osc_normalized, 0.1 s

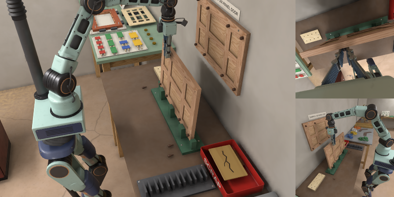R 557 191 1131, -3 1 -100, 6 -100 -1, 12. Base. Camera 199 -1180 1953, 14 77 -62, 98 -21 -5

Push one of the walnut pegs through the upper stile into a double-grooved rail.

[0.020, 0.001, 0.000, 0.000, 0.000, 0.000, 1.00, 0.000, 0.000, 0.000]
